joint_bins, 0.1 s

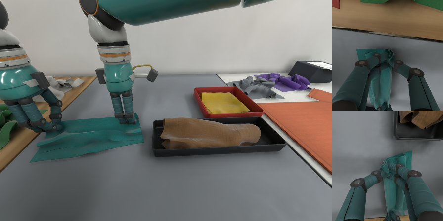R joints 88 9 -78 63 -96 83 64, 439 101 31, -8 0 -100, -99 -12 8, 0, tips 0 -11 145, 12 7 147, -12 4 146. L joints 79 72 -89 106 -91 67 57, 412 291 30, -7 -1 -100, 99 13 -7, 0, tips 0 10 145, 12 -5 147, -12 -4 146. Torso joints 481. Base. Head 0 38. Camera 195 0 248, 79 0 -62, 0 -100 0

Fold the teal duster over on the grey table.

129 131 128 136 128 129 134 0 128 128 128 128 128 128 128 128 128 129 131 129 133 127 128 130 1 128 128 128 128 128 128 128 128 128 128 128 128 128 128 128
